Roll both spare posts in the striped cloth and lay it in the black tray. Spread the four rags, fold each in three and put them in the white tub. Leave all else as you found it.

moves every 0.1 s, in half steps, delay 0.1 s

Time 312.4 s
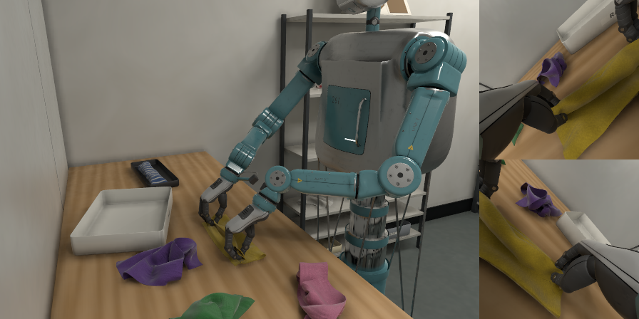C517 R476628514500600500407500462000t517544621i522557624m504554623e523566591 L496628465500600500593500537000t517456621i521442624m504444623e589574455

Ri498486495 Li499515494m500505498
Ri498485494m500496498 Lt501483493
Rt501517492m501496498
Rm501495498 Li498515494m500506498
Lt502483492
hold
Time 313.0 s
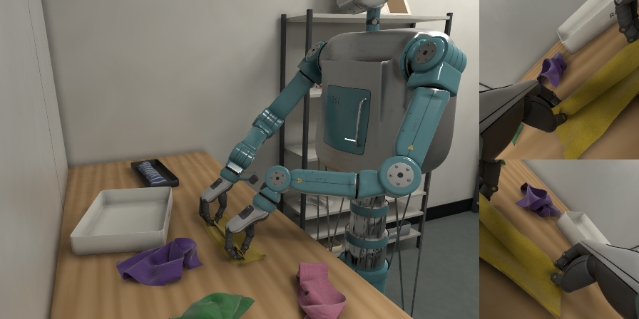C517 R476628514500600500407500462000t517544622i523556625m504553623e523566591 L496628466500600500593500537000t516455622i522442625m504445624e589574455

Li498516494
hold
R502500500t501518492 L502502500m501506498
R506500502 L506502502t503482492
R508502504i497485494 L508502504
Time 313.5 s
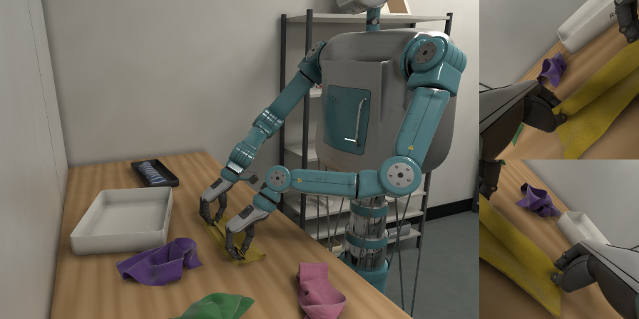C517 R476628514500600500407500462000t517544622i523556625m505553623e523566592 L496628466500600500593500537000t515456622i521443625m504446624e589574455

R506506504 L508506504i499516493m501506497
R504508502t501517492m500495498 L504508502
R502508502t501511496i499489496m500498499 L502508502t501488495i499512495m500504498
Rt500498500i500498499m500504501 L504508502t500501500i498503499m499498500
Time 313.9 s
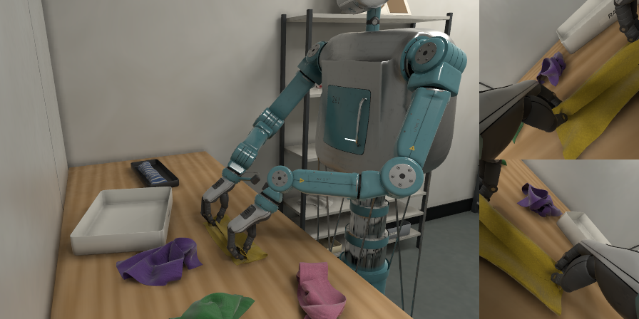C517 R477628514500600500407500462000t516544622i520556625m505553623e524567592 L497628466500600500593500537000t516456622i523443625m505446624e590574455

R504506504t499491502i501503500m500507502 Lt499509502i498498500m499495501
Rt499490502i501503500m500507502 Lt499511502i499498500m500495501
Rt499490503i501504501m499506502 Lt499510502i500497500m500495501
Rt500490502i500506501m499508502 Lt500507501i500495501m500493502
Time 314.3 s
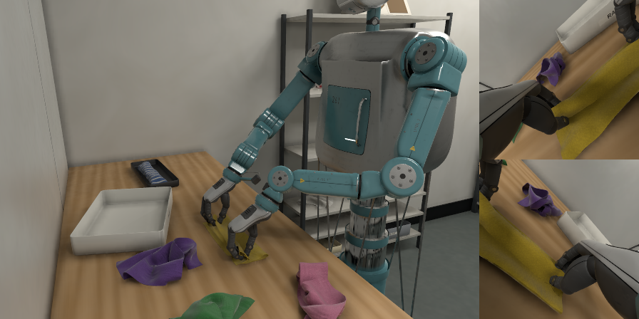C517 R477628515500600500407500462004t515538623i521558625m505557624e524567593 L497629467499600500593501537005t515462624i521442625m504443624e591575456

R502506502t500491502i500506501m499508502 L504506500t500506501i500494501m500492502
Rt500491501i500506500m500508501 Lt500508501i500492501m500491502
R502508502t500489501i500507500m500509501 Lt500508501i500491501m500490502
R502508502 L502506500t500507500i500492501m500490502
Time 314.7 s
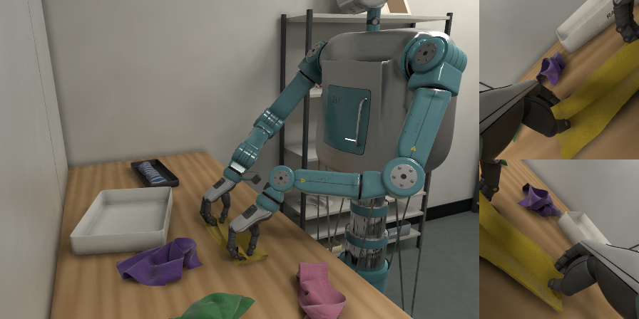C517 R478628515500600500407500462017t515531624i521563625m504563625e524567593 L498628467499600500593500537017t515469624i521437625m504438624e591575456

R504508502t500488500i500508500m500509501 Lt500509500i500491501m500488502
Rt501488500i500507501m500509501 L504508500t500509500i500492500
R504508502t501487500i500509501m500510501 Lt500508500i500491500m500489501
Rt501488500i499509501m500510501 L502508500t500502500i500491500m500489501
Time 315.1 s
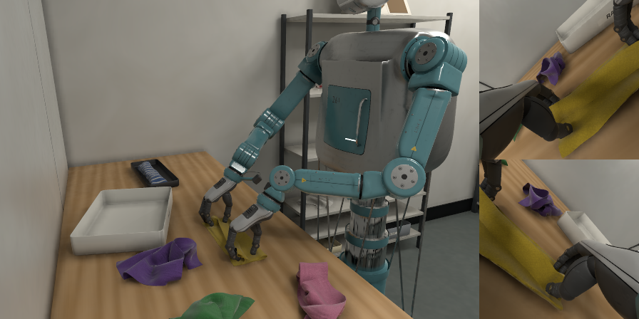C517 R478628515500600500407500462031t515524624i521569625m504569625e524567593 L498628467499600500593501537031t515477624i521430625m504431625e592575456

R502508502t500490500i499509500m500510501 Lt500503500i500491500m500488501
R502508502t500490499i500511499m501511500 L502506500t500505500i500491500m500487501
R502508502 L502506500t500506500
R502508502t499489500i500510500m501510501 L502506500t500508500i500493500m500489501
